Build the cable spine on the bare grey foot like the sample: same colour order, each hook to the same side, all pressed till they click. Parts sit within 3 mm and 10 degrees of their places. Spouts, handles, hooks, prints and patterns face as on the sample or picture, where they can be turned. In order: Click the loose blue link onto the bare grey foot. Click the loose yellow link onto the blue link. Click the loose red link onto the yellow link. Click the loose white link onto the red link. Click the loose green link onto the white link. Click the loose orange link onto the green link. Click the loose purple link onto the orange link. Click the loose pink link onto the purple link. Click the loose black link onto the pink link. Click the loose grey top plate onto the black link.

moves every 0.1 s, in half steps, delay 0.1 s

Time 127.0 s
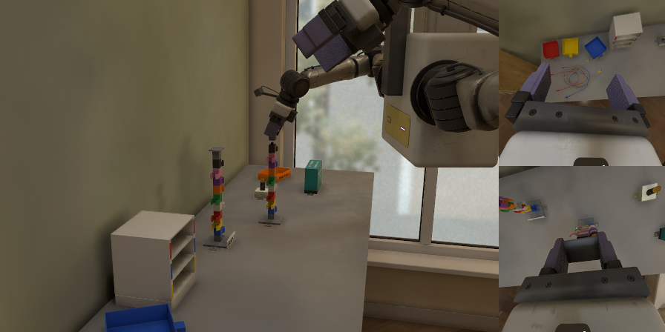C515 R518590679460591510525500597049e611531704 L523515457424563517541526587094e616521403

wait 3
R501504498
R501510496499500497500
R501512496
R500512500
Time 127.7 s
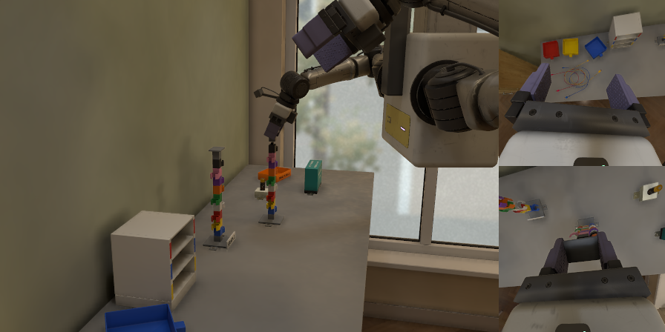C515 R519591679461592510525501597049e611532704 L523515457424563517541526587094e616521403

R499512502
R499510502
R500506500
hold
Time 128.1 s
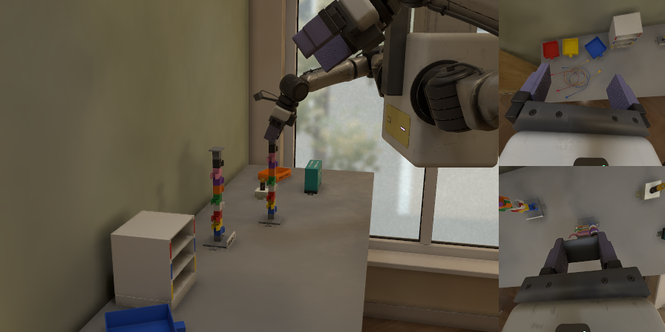C515 R518593679461591510525501597049e610532704 L523515457424563517541526587094e616521403

hold
R505522498500500496500
R509538495499500493500
R511540494
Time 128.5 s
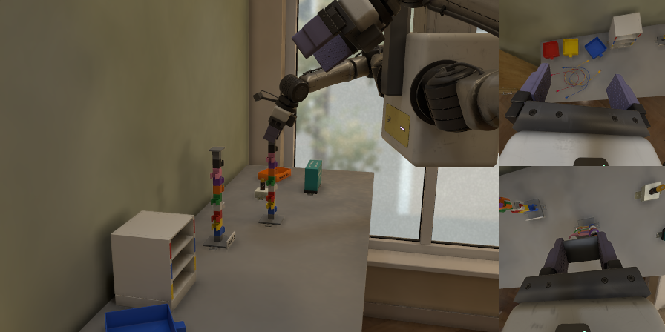C515 R518593679461591510525500597049e610531704 L522515458424563517541526587094e616520403

R512536492
R509518495500500496500
R503500499499500497500
R500498500
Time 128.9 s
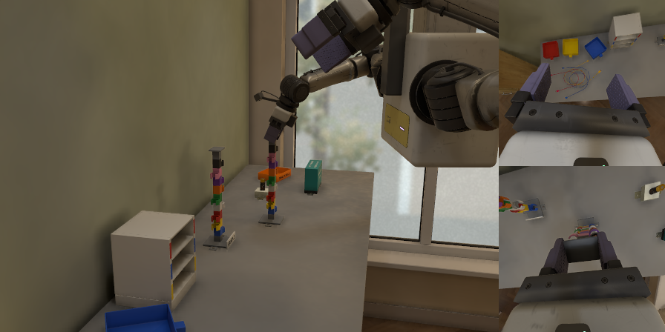C515 R518593679460591510525500597049e610531704 L523515457424563517541526587094e616521403

R499498502499500497500
hold
hold
R502498501500500500516
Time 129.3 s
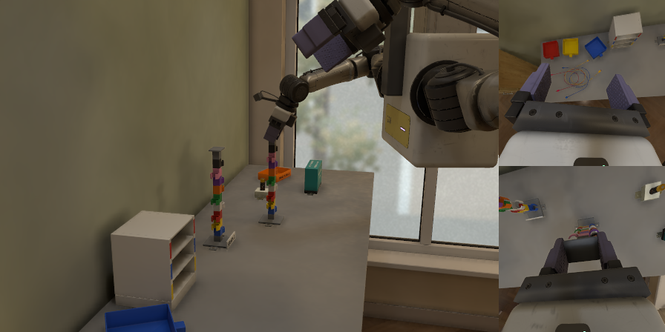C515 R518593679460591510525501597049e610531704 L523515457424563517541526587094e616521403

hold
hold
R500498500
Re502508501
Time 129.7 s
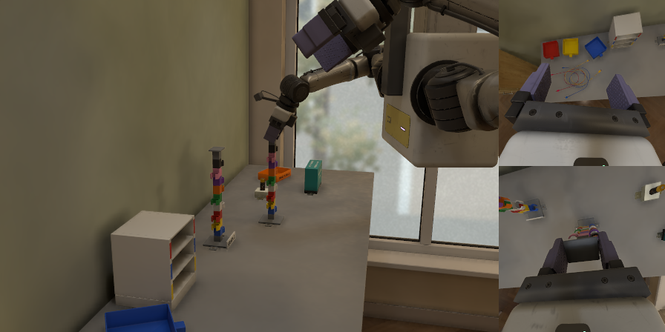C515 R518593679460591510525501597064e610531704 L523515457424563517541526587094e616521403

hold
R501500498501500498509
R501492498
R503484499
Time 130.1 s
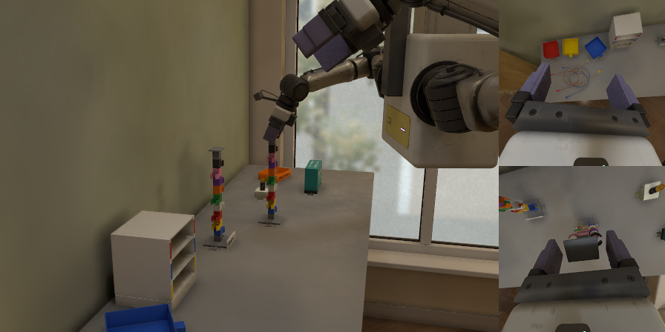C515 R518592679461591510525500597074e610532704 L523515457424563517541526587094e615521403

R508472501
R516462504
R533456509
R551458518
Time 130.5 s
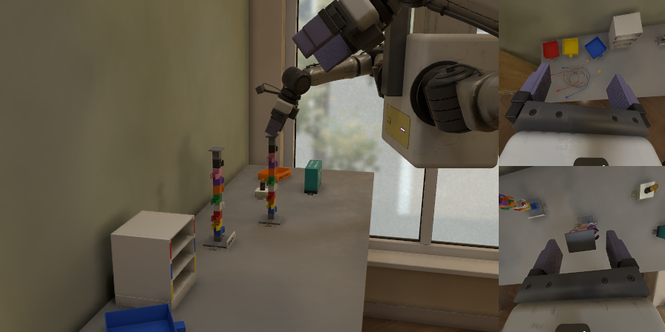C515 R522585680461591510525500597074e616530703 L523515457424563517541526587094e615521403

R569464526e589484477
R580470532
R578478531
R569482528
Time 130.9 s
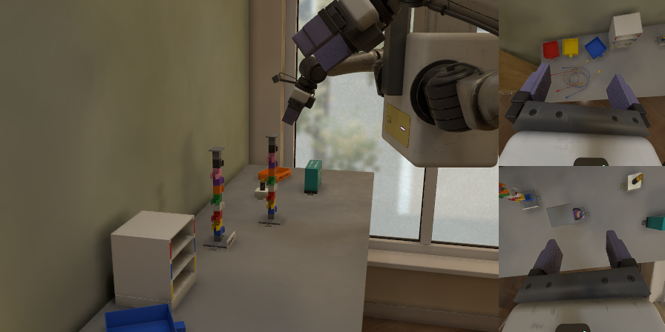C515 R540578687461591510525500597074e636526697 L523515457424563517541526587094e616521403

R548486519
R530492512
R513496505
hold
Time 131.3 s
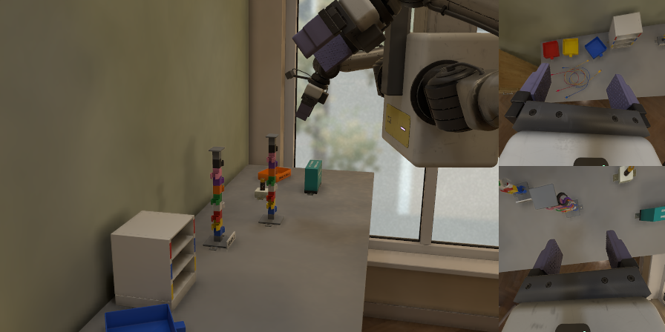C515 R545576689461591510525500597074e644524692 L523515457424563517541526587094e616521403

hold
hold
hold
hold
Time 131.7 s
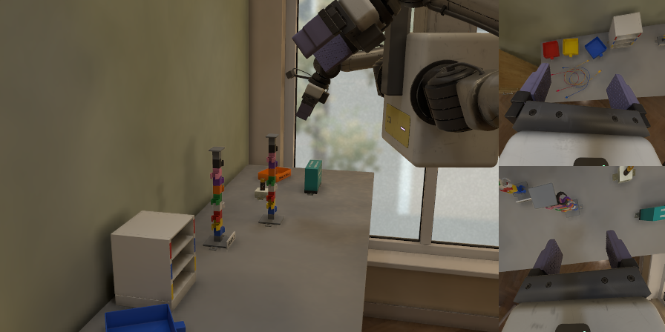C515 R545576689461591510525500597074e644524692 L523515457424563517541526587094e616521403

hold
hold
hold
hold
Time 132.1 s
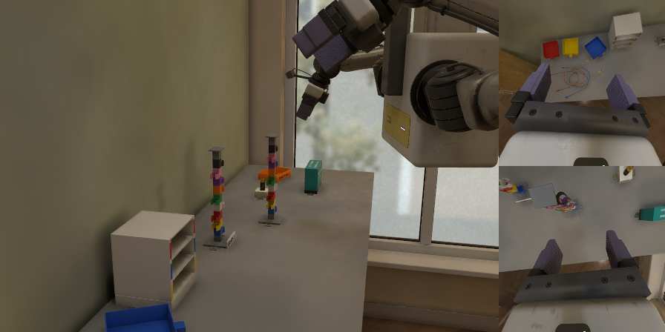C515 R545576689461591510525500597074e644524692 L523515457424563517541526587094e616521403

done
